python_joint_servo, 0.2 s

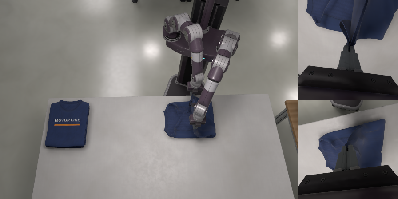R joints -40 40 14 100 0 26 20, 369 71 195, 0 0 -100, -35 94 0, 4. L joints -5 56 11 66 -4 42 29, 596 153 198, 10 4 -99, -35 94 0, 3. Torso joints 838. Base. Camera 1199 68 1732, -40 -15 -90, -34 94 -1
right.servo_j([-0.698, 0.700, 0.245, 1.740, -0.001, 0.458, 0.343])
right.gripper.move(0.004)
left.servo_j([-0.092, 0.977, 0.193, 1.146, -0.078, 0.727, 0.505])
left.gripper.move(0.003)
torso.move(0.838)
base.move(0.000, 0.000, 0.000)

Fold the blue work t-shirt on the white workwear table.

right.servo_j([-0.698, 0.700, 0.245, 1.740, 0.001, 0.458, 0.342])
right.gripper.move(0.000)
left.servo_j([-0.092, 0.977, 0.194, 1.147, -0.080, 0.726, 0.506])
left.gripper.move(0.000)
